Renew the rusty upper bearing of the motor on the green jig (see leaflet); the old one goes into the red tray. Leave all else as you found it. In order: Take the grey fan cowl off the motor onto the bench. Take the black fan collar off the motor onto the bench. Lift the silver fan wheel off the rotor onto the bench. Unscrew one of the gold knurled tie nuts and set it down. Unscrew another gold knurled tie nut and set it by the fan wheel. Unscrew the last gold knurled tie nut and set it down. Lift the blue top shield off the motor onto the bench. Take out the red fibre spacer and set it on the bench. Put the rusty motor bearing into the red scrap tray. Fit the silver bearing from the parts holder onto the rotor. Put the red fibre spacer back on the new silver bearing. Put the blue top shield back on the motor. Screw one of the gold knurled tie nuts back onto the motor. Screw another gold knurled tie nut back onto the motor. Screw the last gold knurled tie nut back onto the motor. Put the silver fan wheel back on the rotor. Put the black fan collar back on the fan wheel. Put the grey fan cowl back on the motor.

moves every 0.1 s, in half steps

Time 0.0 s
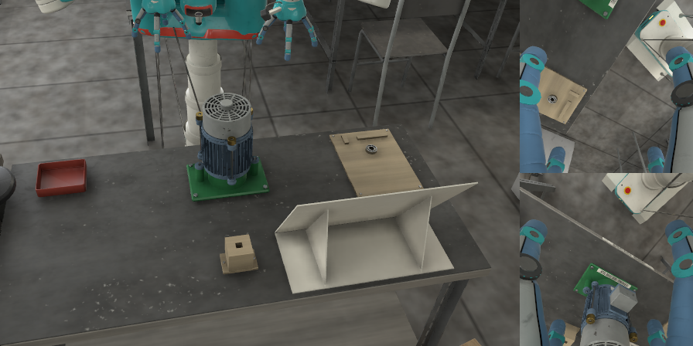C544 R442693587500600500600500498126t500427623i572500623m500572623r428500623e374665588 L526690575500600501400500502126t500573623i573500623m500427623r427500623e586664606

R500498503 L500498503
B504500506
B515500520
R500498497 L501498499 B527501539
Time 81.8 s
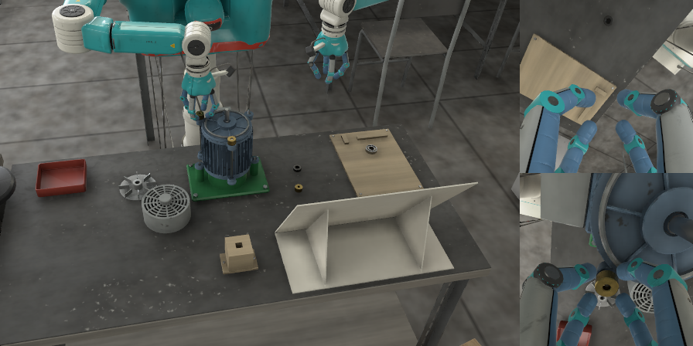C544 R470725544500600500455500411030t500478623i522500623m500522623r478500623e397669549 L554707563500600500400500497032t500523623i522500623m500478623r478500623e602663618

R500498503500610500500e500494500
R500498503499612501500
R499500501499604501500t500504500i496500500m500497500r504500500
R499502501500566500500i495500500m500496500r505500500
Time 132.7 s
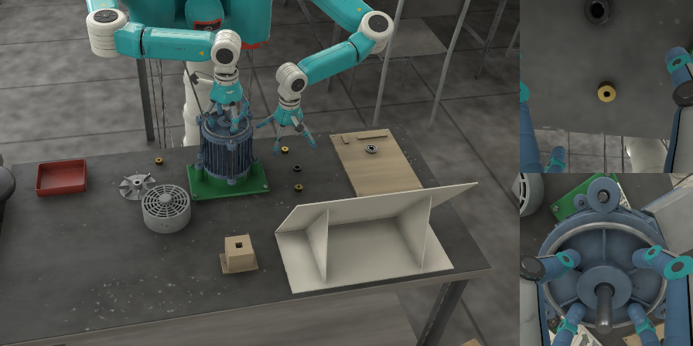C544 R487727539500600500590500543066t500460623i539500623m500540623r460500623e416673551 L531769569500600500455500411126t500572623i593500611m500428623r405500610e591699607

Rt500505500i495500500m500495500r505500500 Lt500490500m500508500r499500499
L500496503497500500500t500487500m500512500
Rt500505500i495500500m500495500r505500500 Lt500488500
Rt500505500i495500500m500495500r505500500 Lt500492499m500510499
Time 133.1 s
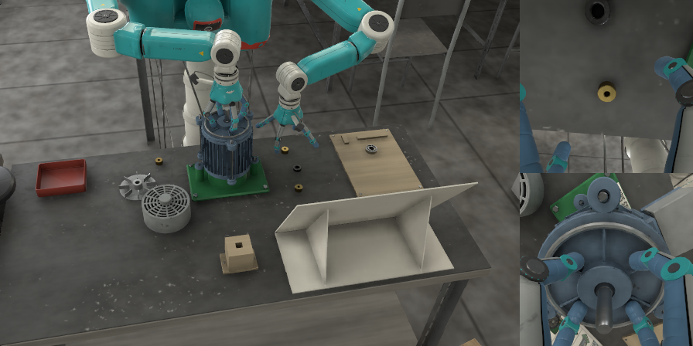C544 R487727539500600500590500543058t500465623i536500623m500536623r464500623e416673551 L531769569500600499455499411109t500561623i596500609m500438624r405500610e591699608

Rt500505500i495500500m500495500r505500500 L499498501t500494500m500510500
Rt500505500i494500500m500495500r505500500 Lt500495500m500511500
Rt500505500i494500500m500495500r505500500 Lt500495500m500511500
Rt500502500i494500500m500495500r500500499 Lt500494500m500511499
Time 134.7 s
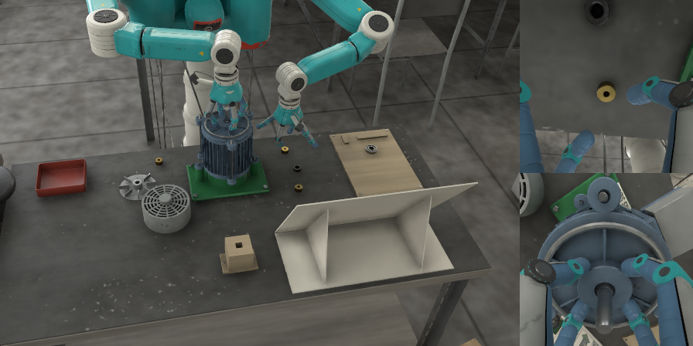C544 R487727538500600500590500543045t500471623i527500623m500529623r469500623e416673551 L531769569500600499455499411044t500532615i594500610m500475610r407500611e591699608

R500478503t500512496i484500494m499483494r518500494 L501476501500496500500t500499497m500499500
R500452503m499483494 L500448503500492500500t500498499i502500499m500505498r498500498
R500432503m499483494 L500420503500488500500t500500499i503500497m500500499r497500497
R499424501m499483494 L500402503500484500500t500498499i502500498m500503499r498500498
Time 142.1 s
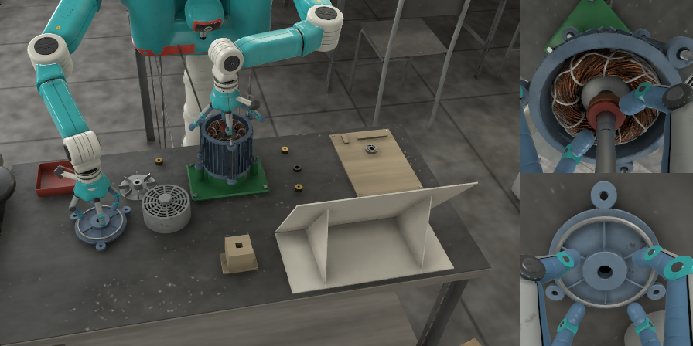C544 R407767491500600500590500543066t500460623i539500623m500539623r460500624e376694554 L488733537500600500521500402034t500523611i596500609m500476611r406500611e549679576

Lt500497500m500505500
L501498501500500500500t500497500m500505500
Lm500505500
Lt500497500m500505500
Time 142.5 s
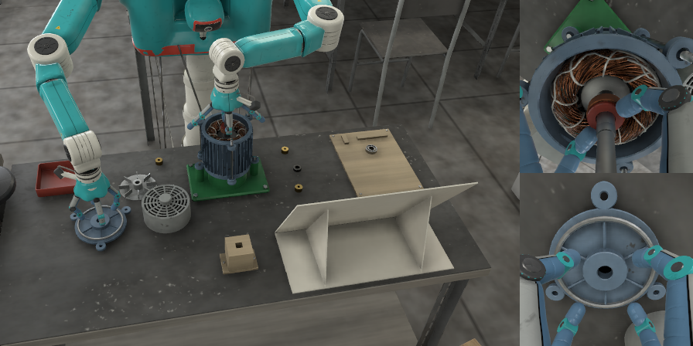C544 R407767491500600500590500543066t500460623i539500623m500539623r460500624e376694554 L488733537500600500521500402027t500520611i596500609m500480611r404500609e549680577

Lt500501499m500502499
Lt500498498i498500502m500505497r502500501
Li495500504r505500504
Lt500496498m500505497r505500504
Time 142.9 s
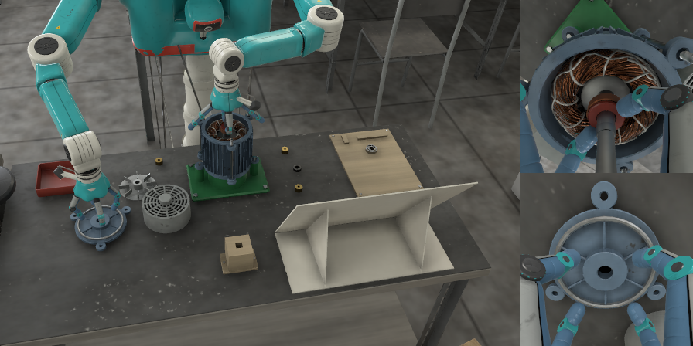C544 R407767491500600500590500543066t500460623i539500623m500539623r460500624e376694554 L488733537500600500521500402027t500521611i593500611m500481611r407500611e549680577

Li495500504r505500504
Li495500504r505500504
Li495500504r505500504
R500490503t500506500i494500500m500494500r506500500 L499490501i494500504m500505498r506500504
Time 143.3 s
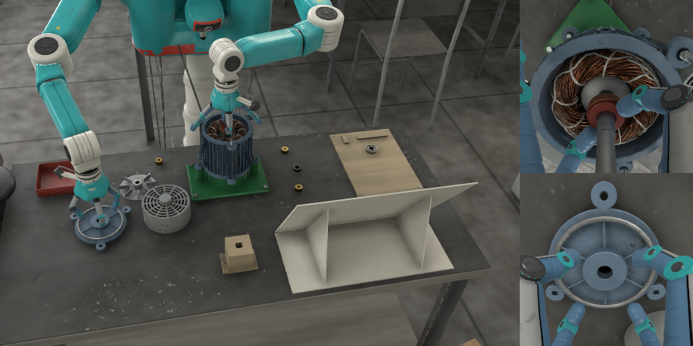C544 R407767491500600500590500543066t500460623i539500623m500539623r461500624e376694554 L488733537500600500521500402027t500521611i588500615m500481611r412500615e549680577

R500464503500502500500t500507500 L500468503t500497499
R500434500500506500500t500504500i493500499m500493499r507500499e480460497 L500444503m500504498r502500501
R500408500500508500500t500504500i495500500m500496500 L500432503i498500501r502500501
R500392503500510500500t500505500i495500500m500495500r506500500 L500428503500502500500
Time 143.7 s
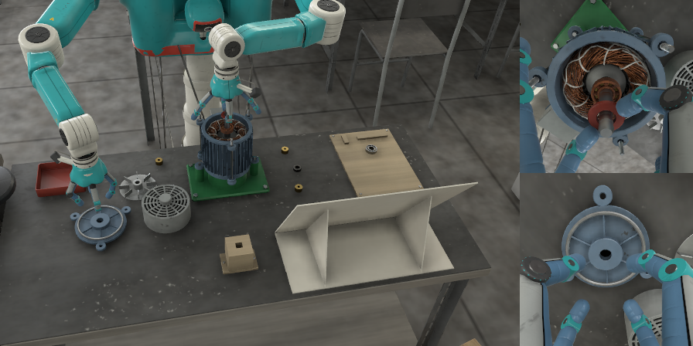C544 R407752491500600500592500539053t500467623i532500623m500533623r467500623e373687554 L488722538500600500521500402027t500521611i584500618m500481611r416500618e549674576

R500386503500510500500t500505500i495500500m500495500 L503418503500508500500i500500499r501500500
R500388503500510500500t500503499i496500499m500496499r504500499 L517420508500514500500i501500499r499500499
R503388503500512500500t500501500i499500500m500499500r501500500 L552444527500518500500i502500499
R511390508500512500500t500503499i496500499m500496499r504500499 L584472544500520500500r498500499
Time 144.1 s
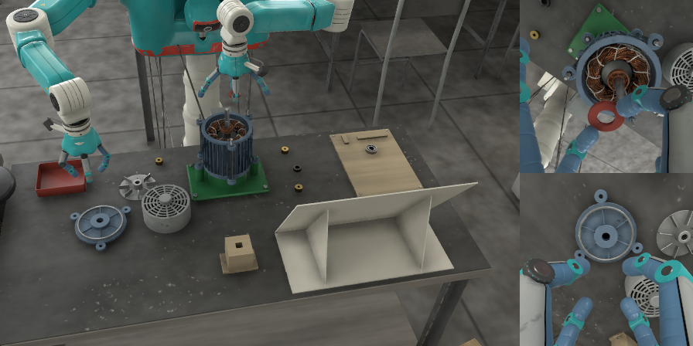C544 R407728491500600500595500531045t500471623i529500623m500529623r471500623e369675553 L495708541500600500510500400027t500521611i585500617m500481611r416500617e554667578

R530394518500512500500t500504499i495500499m500495499r505500499 L599490551500520500500
R548408528500512500500t500500501i500500501m500500501r500500501 L602496553501520499500i501500500m500503498r499500499
R567432541500514500500t500499501i502500501m500501501r498500501e518460496 L601496552501520499500
R585456551500514500500 L601498552500520500500r499500500
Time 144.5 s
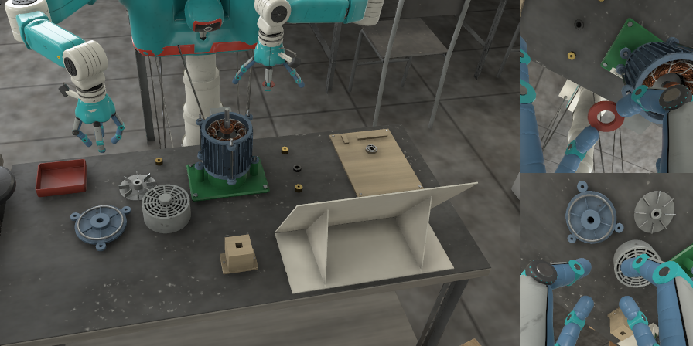C544 R419711498500600499598500522042t500472623i527500623m500527623r473500623e371666553 L517708552500600500495500400027t500521611i586500616m500481611r415500616e576667588

R592476555500512500500m500501500 L601500552500520500500i502500498
R595490558501510499500 L599508551501520499500
R595496558501510499500 L593524548501522499500
R596498556500510500500 L584546544500524500500i499500500r499500499
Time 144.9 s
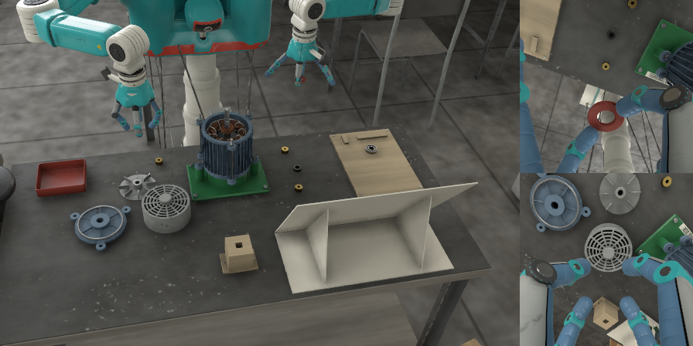C544 R439709510500600500599500514043t500472623i528500623m500528623r472500623e378665551 L538712562500600500479500402027t500521611i588500615m500480611r414500616e593668604

R596498556500510500500 L565570534500526500500
R595498558500510500500e558492493 L544590524501526499500
R594498556500510500500 L521602513501524499500r501500500
R594498556500510500500 L507608504500520500500
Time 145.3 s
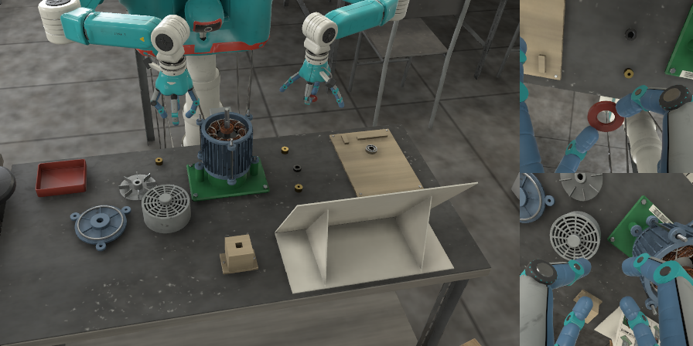C544 R460709522499600500600501507043t500472623i528500623m500528623r472500623e391664549 L546732567500600501461500408027t500520611i586500616m500480611r414500616e600676614

R595496558500510497500 L500610503499518501500
R594496556500510497500 L499608501499518501500
R594496556500510500500 L497608500500520500500
R586500552500510500500 L499608501499520499500
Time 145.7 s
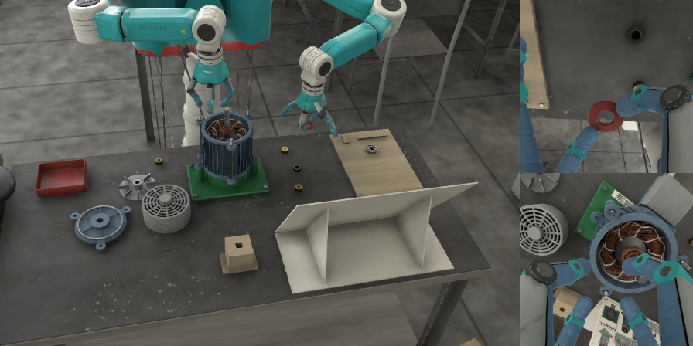C544 R481709534499600500600501499043t500472623i528500623m500528623r472500623e408664550 L546757567500600501448501415027t500520611i586500616m500480611r414500616e599689615

R562510537500508500500 L499608501497520500500
R537514523500506500500 L499600501499518501500
R514508511 L499578501500514500500
L499552501499508499500
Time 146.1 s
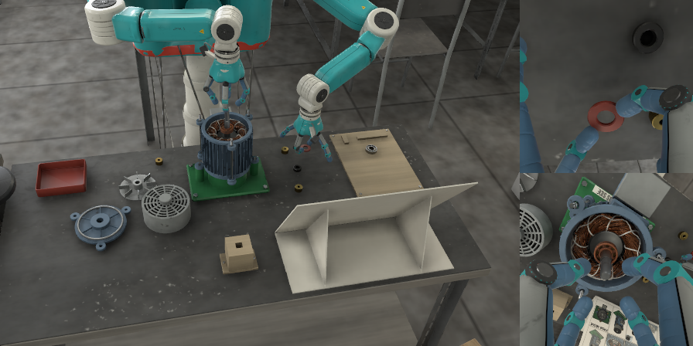C544 R488712539499600500600501495043t500472623i528500623m500528623r472500623e417665552 L546777567500600501438500422027t500520611i586500616m500480611r414500616e596700615

R499498501 L499524501499504499500
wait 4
R499498501
hold
hold
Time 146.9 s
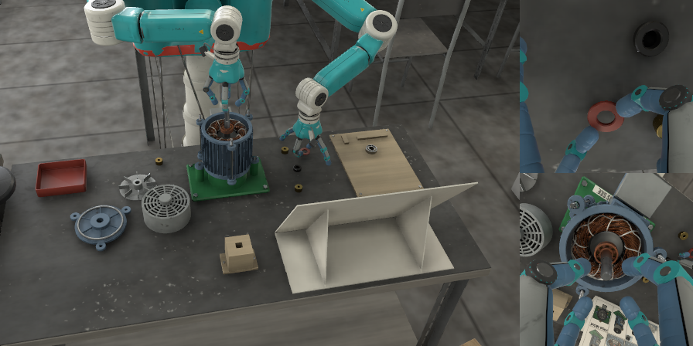C544 R487712538500600500600500495043t500472623i528500623m500528623r472500623e417665552 L546779567500600500437500422027t500520611i586500616m500480611r414500616e595702615

R500518503500500497500 L499502501
R500540503 L499510501
R499554501e493526499 L499514501
R500558503 L500510500
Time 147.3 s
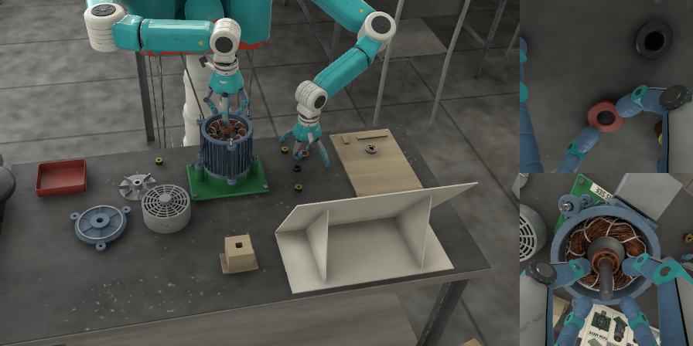C544 R488721538501600500600499495043t500472623i528500623m500528623r472500623e416669551 L546781566500600500437500422027t500520611i586500616m500480611r414500616e594703615

R500556503 L501504501499500501500
R500552503
R501538501
R499526501 L500500503t500498499i499500501m500503499
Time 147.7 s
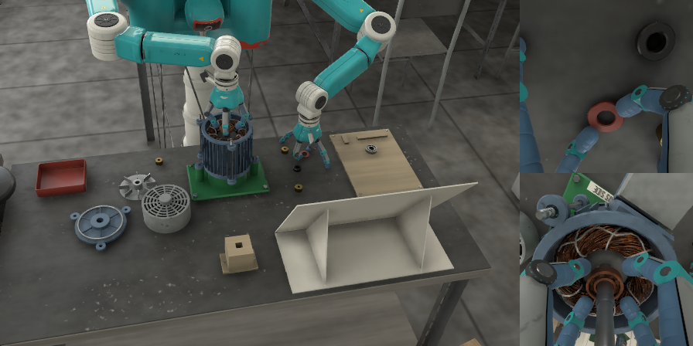C544 R488732538501600500600499495043t500472623i528500623m500528623r472500623e416676551 L546782566500600500437499422027t500520611i586500616m500480611r414500616e594703615

R499512501 Lt500499500i500500501m500501500
Lt500501500i499500500m500499500
Lt500503500i500500499m500498500
Ri501500500 Lt500504500i501500499m500496500
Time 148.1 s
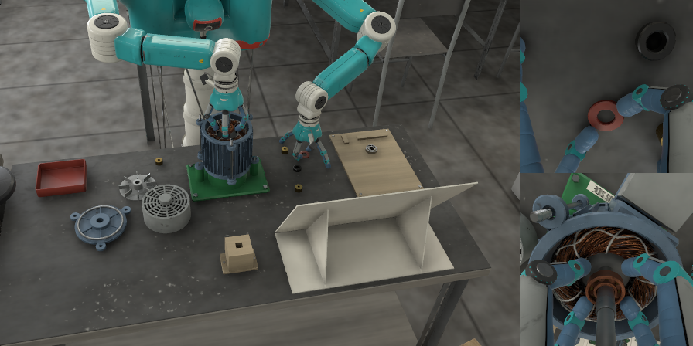C544 R488733538501600500600499495043t500472623i528500623m500528623r472500623e416677551 L546782567500600499437499422029t500522611i587500615m500479611r414500616e594703615

Lt500505500i499500500m500495500
Lt500506500i501500499m500493500r495500497
Lt500504500i503500498r492500495
Li509500494
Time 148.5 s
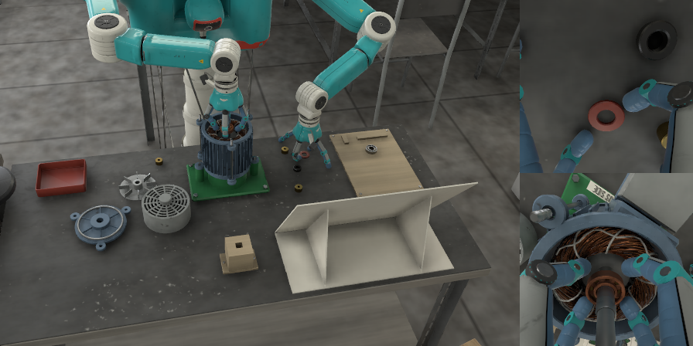C544 R488733538501600500600499495043t500472623i527500623m500528623r472500623e416677551 L546782567500600500437500422042t500528611i589500613m500473611r408500612e594703615

Ri502500500 Lr494500495
L500492500
L500474500
L500456500r498500498
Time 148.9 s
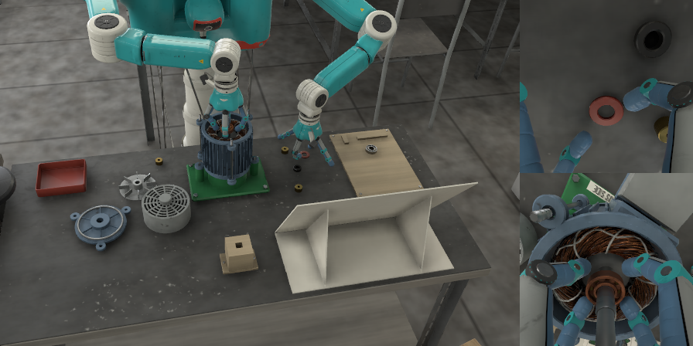C544 R488733538501600500600499495043t500472623i528500623m500528623r472500623e416677551 L546780567500600500437500422043t500528611i596500608m500472612r406500610e594702615

Rt500499500i502500501 L499450501
L499452501
L501470501r497500497
hold
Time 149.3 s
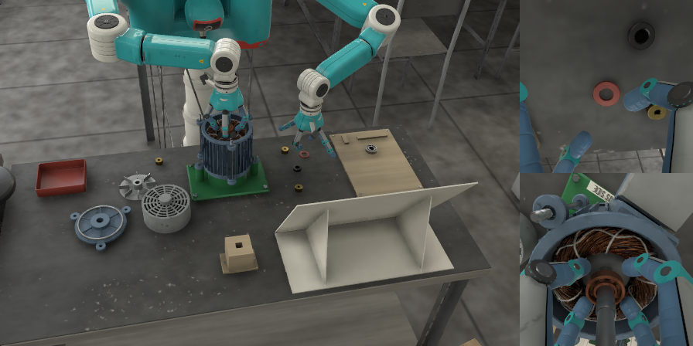C544 R488733538501600500600499495043t500472623i528500623m500528623r472500623e416677551 L546771567500600500437499422043t500528611i596500608m500472612r406500610e596698615

hold
Lr498500498
Lr497500497
Lt500505504i497500502m500495504r501500500
Lt500518511i489500508m500481511r508500506
Lt500530513i482500512m500469513r516500511
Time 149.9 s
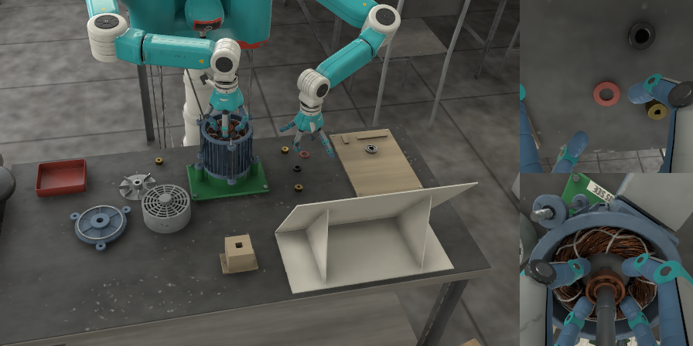C544 R488733538501600500600499495043t500472623i528500623m500528623r472500623e416677551 L546771567500600500437499422063t500538619i590500613m500462619r412500615e596698615

Lt500537508i480500512m500465508r518500510
Lt500528501m500473502r513500506
Ri503500501 Lt500516498m500483498r506500502
Lr500500499
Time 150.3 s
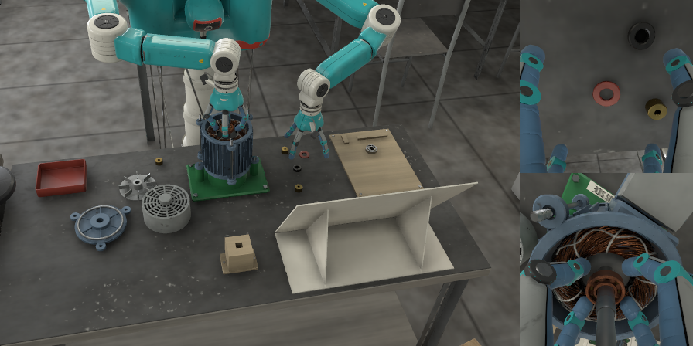C544 R488733538501600500600499495043t500472623i528500623m500528623r472500623e416677551 L546771567500600500437499422126t500571623i574500623m500430624r431500626e596698615

Rt500501500 Lr497500497
Rt500504500i497500501m500496500r505500500 Lt500496500i495500500m500504500r500500497
Rt500505500i495500500m500495500r506500500 L499496501501500499500t500487500i487500500m500512500r509500497
Rt500505500i495500500m500495500 Lm500512500
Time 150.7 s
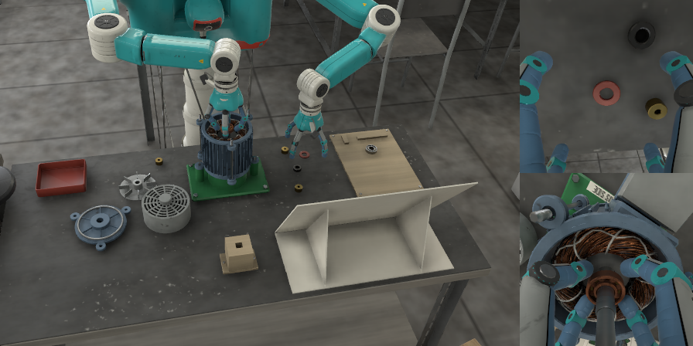C544 R487733538501600500600499495036t500476623i525500624m500525623r475500624e416677551 L546771567500600500437500422115t500564624i565500624m500436624r436500624e596698615

Rt500505500i494500500m500495500r506500500 Lt500490500i489500500m500511500r509500499
Rt500505500i494500500m500495500r501500500 Lt500494500i489500500m500511500r510500500
Rt500501500i494500500m500499500 Lt500495500i489500500m500511500r512500500
Rt500502499i496500498m500496498r505500498 Lt500495500i489500500m500511500r511500500
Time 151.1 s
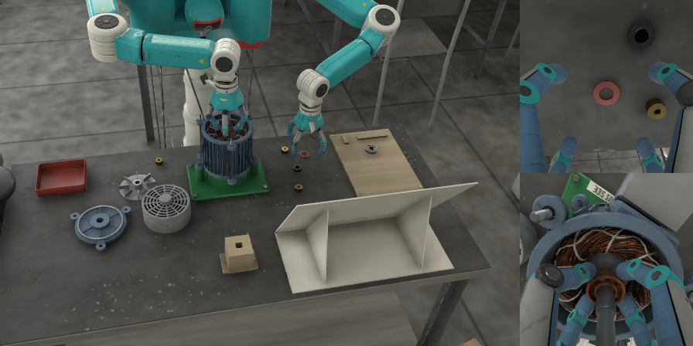C544 R488733538501600500600499495033t500478624i521500624m500524624r475500624e416677551 L546771567500600500437500422094t500555624i552500623m500449624r448500623e596698615

Rt500506497i492500496m500491496r512500496 Lt500494500i489500500m500511500r511500500
Rt500508497i491500495m500488495r514500495 Lt500493500i489500500m500511500r512500500
Rm500489496 Lt500492500i488500500m500512500r512500500
Ri491500496r512500495 Lt500492500i488500500m500512500r512500500
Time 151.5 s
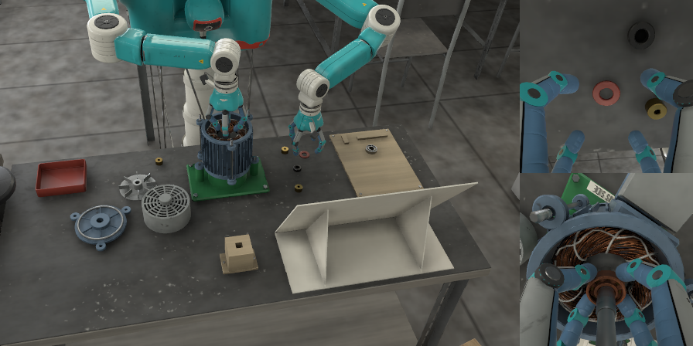C544 R487733538501600500600499495030t500479623i521500623m500523623r477500624e416677551 L546771567500600500437500422073t500547624i540500624m500461624r461500623e596698615

R500484503t500506498i492500497m500491497r511500496 L500486503500498500500t500492500i489500500m500507500r511500500
R500460503t500505498i493500497r510500496 L500462503500494500500t500490500i494500500m500506500r505500500
R500438503m499492497 L501434501500490500500t500488500i496500500m500504500r504500500
R500426503i494500498m499492497r509500497 L507412501500484500500t500498499i496500499m500505499r504500499
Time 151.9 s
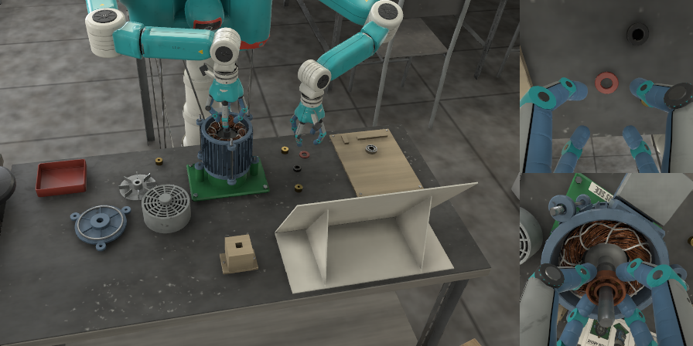C544 R487724538501600500600499495031t500479623i521500623m500523623r477500624e416673551 L546762567500600500442500419054t500535624i531500624m500468624r468500623e597694615

R499420501m499492497 L525416503500482500500t500496498i490500497m500510497r510500497
R496412499500504500500m499492497 L559442508500480500500t500498499i498500499m500502499r501500499
R476422499500506500500t500504498m499493498 L586468512500480500500t500493499i495500499m500505499r504500499
R436452499500508500500m499493498e441470489 L600488512500480500500t500493499i495500499m500505499r504500499
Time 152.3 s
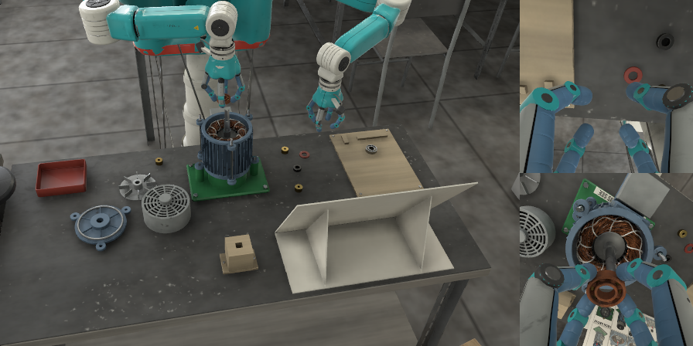C544 R484708538501600500600499492031t500479623i521500623m500523623r477500624e414664551 L561751568500600500454500411044t500531622i526500622m500474622r473500622e604684623

R401480498500510500500 L602496511501482499500t500500501i504500501m500496501r497500501
R387494495501510501500t500505498m499492497 L600496510501482499500t500500501
R390496495501510501500m499492497 L602498511500482500500
R391498496500510500500i494500498m499493497 L603500512500482500500m500497501
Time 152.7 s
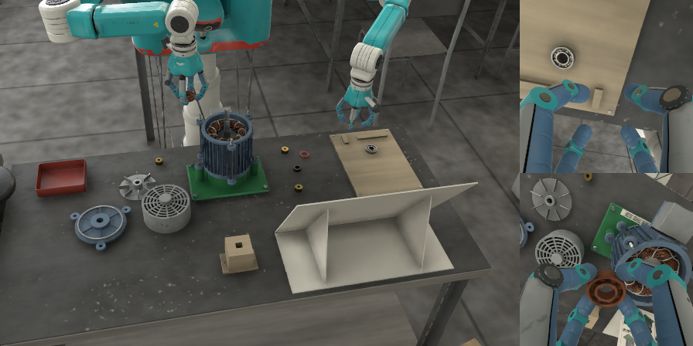C544 R460707537501600500599499485031t500479623i521500623m500523623r477500624e392663549 L583751570500600501467500406047t500530623i529500623m500470623r471500623e608679634

R390498498500510500500t500504499m499493498 L591514511500482500500
R388498496501510501500m499493498 L565546508500480500500
R390498495501510501500m499493498e400496530 L540564506499482499500
R391498493501510501500e403492539 L517560503499486499500e496524490
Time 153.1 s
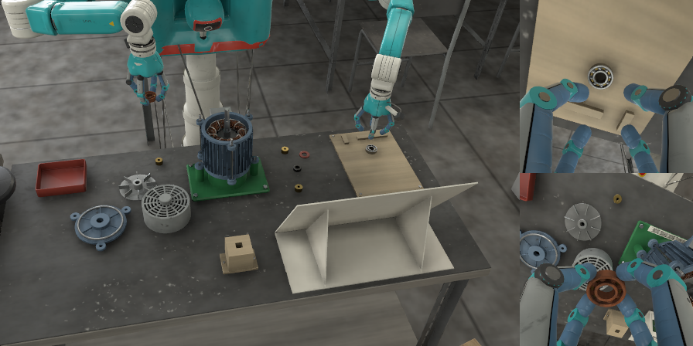C544 R436707535501600500597499477031t500479623i521500623m500523623r477500624e369664554 L596761572500600500480500402047t500530623i530500623m500469623r470500623e609680638

R390498495500508500500e404492546 L503540500499492499500
R388498496500508500500m499493497 L499516501500496500500
R390496495500510500500
R391496496501510501500
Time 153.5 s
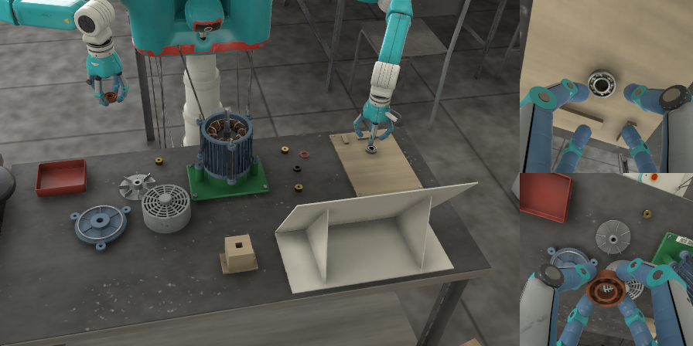C544 R412707534501600500596499471031t500478623i521500623m500523623r477500624e349662565 L596765572500600501483501401047t500530623i530500623m500469623r470500623e609683637

R391498496501510501500
R390500495500510500500t500505498m499493498
R390506495500510500500
R393516495500510500500m499493498
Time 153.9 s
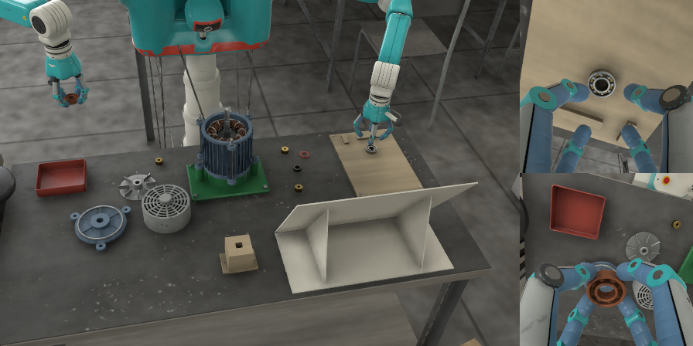C544 R389708532501600500593499464031t500479623i521500623m500523623r477500624e335660579 L596765572500600501483501401047t500530623i530500623m500469623r470500623e609683637

R404536495500512503500m499493497
R421562497500512503500m499493497
R445584499500512500500m499493497 L500498500
R469598500500512500500i495500498m499493498e490520510
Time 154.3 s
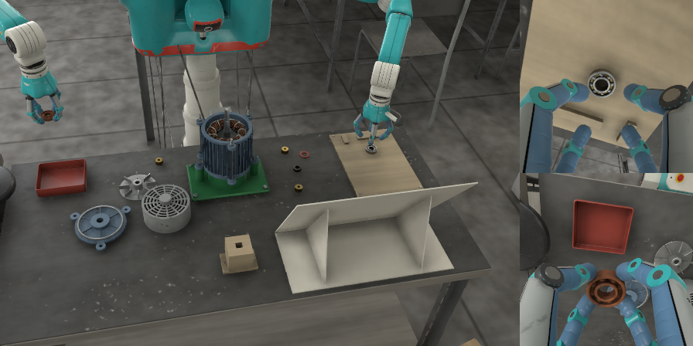C544 R374721532501600500590500456031t500479623i521500623m500523623r477500624e329662588 L596765572500600501483501401047t500530623i530500623m500469623r470500623e609683637

R486606500499510501500i494500498m499492498
R496606501499510501500t500505498i493500498m499491497r510500496
R500608503500510500500t500506498i492500497m498490497r511500496
R501606501499510499500t500506497m498490496
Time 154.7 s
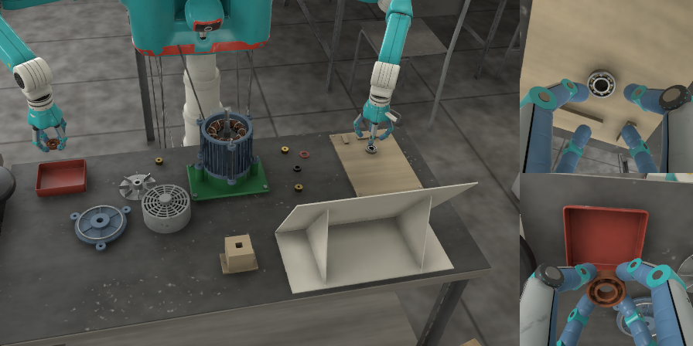C544 R373748531500600500586500449031t500479623i521500623m500523623r477500624e329670585 L596765572500600501483501401047t500530623i530500623m500469623r470500623e609682637

R501594501499508499500m498490496
R500572503500506500500m498490496
R500544503m498491496
R499518501499502501500t500505498i494500498m498492497r509500497
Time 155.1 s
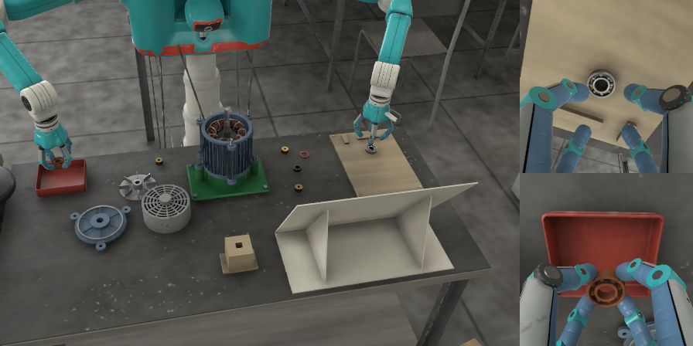C544 R373762531500600500584500446031t500479623i521500623m500523623r477500624e331679583 L596765572500600501483501401047t500530623i530500623m500469623r470500623e609682637

Ri495500498m498493497r508500497
R501496501t500504499m498493498
R501496501m498493498
R500508500t500506498i492500497m498490496r512500495 L504504499
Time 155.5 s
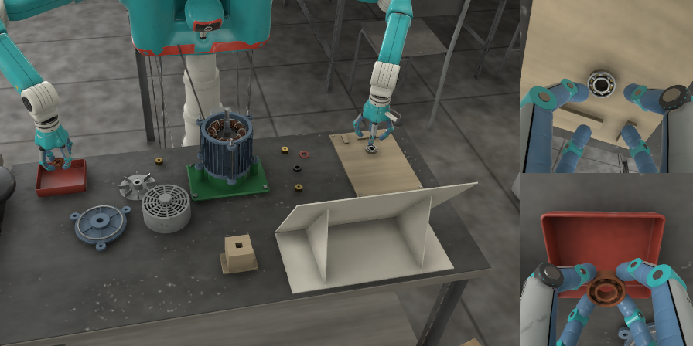C544 R373762531500600500584500445031t500479623i521500623m500523623r477500624e331679583 L596765572500600501483501401047t500530623i530500623m500469623r470500623e609682637

R499534501t500507497i491500497m498489496 L513516496
R497554503m498489496 L514532497499500499500
R499562501m498489496 L507544499
R500554503m498489496e511528491 L503544500
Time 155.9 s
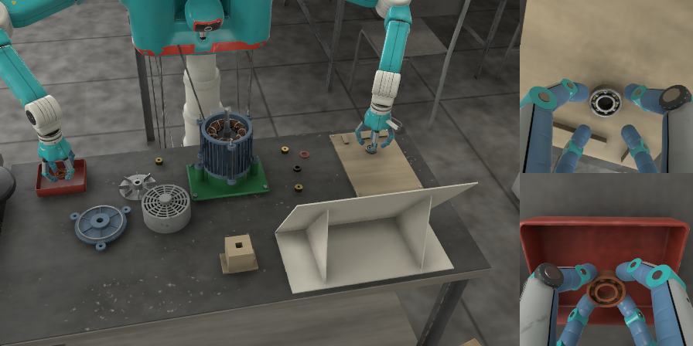C544 R372774531500600500584500445030t500479623i521500623m500523623r477500623e333685582 L598773571500600500483500401047t500530623i530500623m500469623r470500623e608686635

R500538503m498489496e508520494 L501534501
R499518501m498489496e506508494 L499520501
R500506503m498489496e501504499
Rt500508497i490501496m498488495r513501495
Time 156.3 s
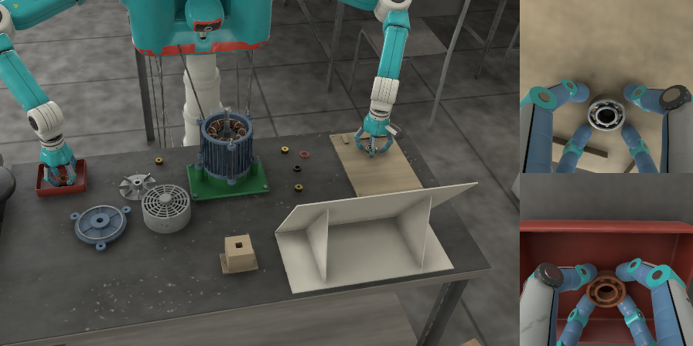C544 R373777531500600499584500445030t500479623i521500623m500523623r477500623e334687581 L598777571501600500483500401047t500530623i530500623m500470623r470500623e607690634

Ri489501496m498487495r514501495
R499506501501500499500t500505498i494500497m499493497r508500497 L500500500t500496500i496500500m500505500r504500500
Rt500501500i499500500m500499500r501500500
Rt500498500i501500500m500501500r499500500 Lt500496500i496500500r504500500
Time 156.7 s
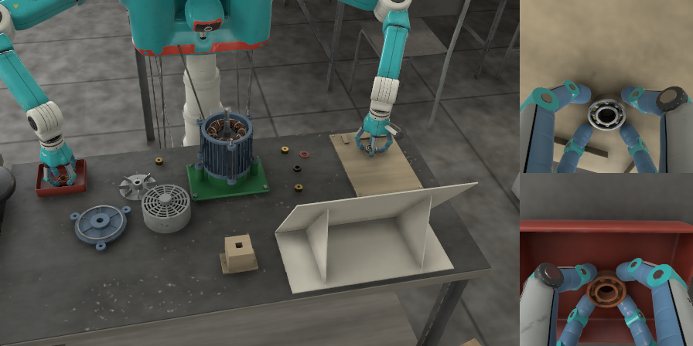C544 R372777531501600500584499445031t500479623i521500623m500523623r477500623e334687581 L598777571501600500483500401043t500528623i528500623m500471623r472500623e607690634

Rt500497500i503500500m500503500r497500500 Lt500496500i496500500m500505500r504500500
Rt500496500i504500500m500504500r496500500 Lt500496500i496500500m500505500r504500500
Rt500494500i507500500m500506500r494500500 L499500499499500501500t500496500i496500500m500505500r504500500
R499504504t500493501i507500501r494500501 Lt500496500i495500500m500505500r504500500
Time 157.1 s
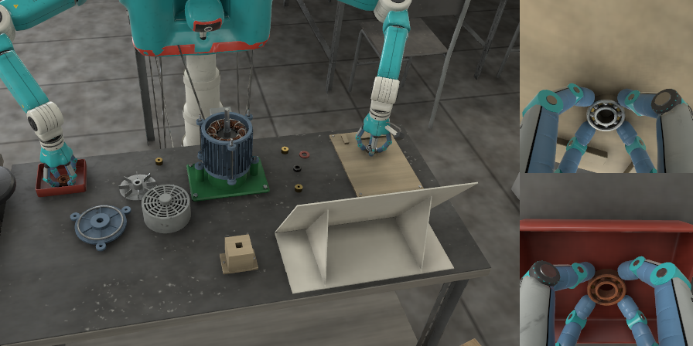C544 R373778531501600500584499445037t500476622i524500622m500526622r475500622e334687581 L598777571500600500483500401034t500523623i524500623m500476623r477500623e607690634

Rt500493501i507500501m500506501r494500501 Lt500496500m500505500r504500500
Rt500494501i506500501m500505501r494500501 Lt500499500i499500500m500502500r501500500
Rt500495501i506500501m500504501 Lt500496498i494500497m500507497r507500497
Rt500495501m500504501r495500501 Lt500493496i489500495m500512495r512500495
Rt500499500i499500500m500499500r500500501 Lt500491496i486500494m500514494r514500494
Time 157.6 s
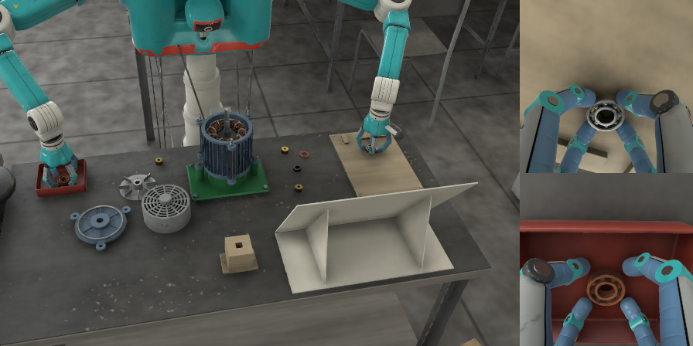C544 R373777531501600500584499445045t500471623i529500623m500529623r471500622e334687581 L598777571500600500483500401031t500522623i522500623m500477623r478500623e607690635

Rt500505499i493500498m500493498r507500498 Li487500495r513500495
Rt500509497i487500496m500488496r512500496
Rt500509498i487500496m500487496r513500496 L500498500i488500495
Rt500498502i504500502m500504502r496500502 Lm500512495
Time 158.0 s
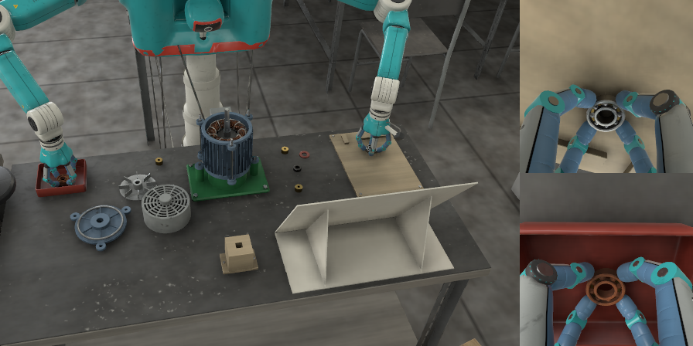C544 R372778532500600500584500445032t500477621i522500621m500522621r477500621e334687581 L598777571500600500483500401030t500521623i522500622m500478623r478500623e607690635

Rt500494503i508500503m500507503r493500503
Rt500493503i508500503m500508503r493500503
Rt500493502i507500502m500507502r494500502
Rt500494502i506500502m500506502r494500502
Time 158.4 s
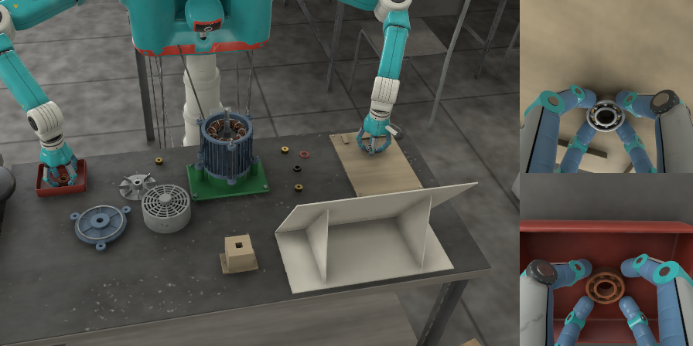C544 R373777531501600500584499445043t500472623i528500623m500528623r473500623e334687581 L598777571500600500483500401030t500521623i522500622m500478623r478500623e607690635

Ri506500501
Rt500496501m500505501 L500500500
Rt500496501
Rr496500501
Ri502500501
Rm500502500
R497504503t500493500i505500500m500505500r492500501 L500498500
R497484503t500484500i514500500m500514500r483500500 L500482500t500493497i490500496m500510496r511500495
